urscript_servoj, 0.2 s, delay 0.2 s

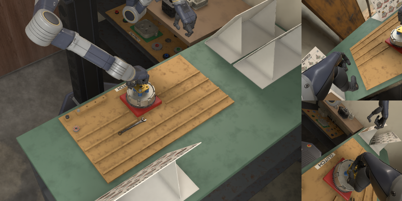R joints 26 94 -131 84 -25 35 89, 428 -46 108, -1 3 -100, -20 98 3, 0, tips 17 35 106, 19 56 108, 7 44 69, -10 41 61, -22 40 55. L joints -4 3 25 136 12 -103 -15, 363 259 202, 0 0 -100, -100 0 0, 24, tips 16 -20 106, 16 -74 108, 6 -44 74, -10 -40 66, -22 -39 59. Torso joints 632. Base. Camera 1306 -699 1303, -49 42 -76, 61 79 3
servoj([0.4539, 1.6447, -2.2834, 1.4674, -0.4289, 0.6154, 1.5564]) # right
rq_move(255) # right
set_thumb([0.017, 0.035, 0.106]) # right
set_index([0.019, 0.056, 0.108]) # right
set_middle([0.007, 0.044, 0.069]) # right
set_ring([-0.010, 0.041, 0.061]) # right
set_little([-0.022, 0.040, 0.055]) # right
servoj([-0.0662, 0.0476, 0.4409, 2.3715, 0.2116, -1.7947, -0.2615]) # left
rq_move(191) # left
set_thumb([0.016, -0.020, 0.106]) # left
set_index([0.016, -0.074, 0.108]) # left
set_middle([0.006, -0.044, 0.074]) # left
set_ring([-0.010, -0.040, 0.066]) # left
set_little([-0.022, -0.039, 0.059]) # left
set_torso([0.632])
set_base([0.000, 0.000, 0.0000])

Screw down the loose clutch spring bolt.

servoj([0.4457, 1.7623, -2.4397, 1.7372, -0.2746, 0.0321, 1.9103]) # right
set_thumb([0.018, 0.041, 0.103]) # right
set_index([0.020, 0.048, 0.104]) # right
set_middle([0.007, 0.044, 0.064]) # right
set_ring([-0.010, 0.042, 0.058]) # right
set_little([-0.022, 0.041, 0.052]) # right
rq_move(190) # left
set_ring([-0.010, -0.041, 0.066]) # left
set_little([-0.021, -0.039, 0.060]) # left
set_base([0.000, 0.000, 0.0001])
